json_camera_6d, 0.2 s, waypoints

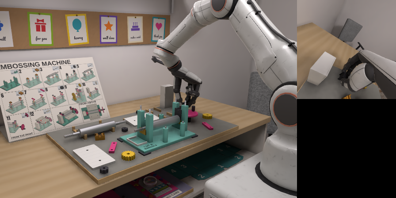R 172 20 1280, -2 96 27, 87 -12 47, 18, tips 21 47 177, 34 85 178, 9 86 178, -14 57 87, -30 57 78. Base. Camera 415, 2 -96 -27
{"arm": {"position": [0.172, 0.020, 1.280], "rotation": [-0.484, -0.244, 0.840, 0.875, -0.117, 0.470], "gripper": 0.018, "thumb": [0.021, 0.047, 0.177], "index": [0.034, 0.085, 0.178], "middle": [0.009, 0.086, 0.178], "ring": [-0.014, 0.057, 0.087], "little": [-0.030, 0.057, 0.078]}, "base": [0.000, 0.000, 0.000]}

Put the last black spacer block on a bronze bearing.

{"arm": {"position": [0.173, 0.018, 1.279], "rotation": [-0.484, -0.244, 0.840, 0.875, -0.117, 0.470], "gripper": 0.003, "thumb": [0.023, 0.066, 0.171], "index": [0.033, 0.075, 0.175], "middle": [0.009, 0.077, 0.174], "ring": [-0.014, 0.058, 0.083], "little": [-0.030, 0.058, 0.075]}, "base": [0.000, 0.000, 0.000]}
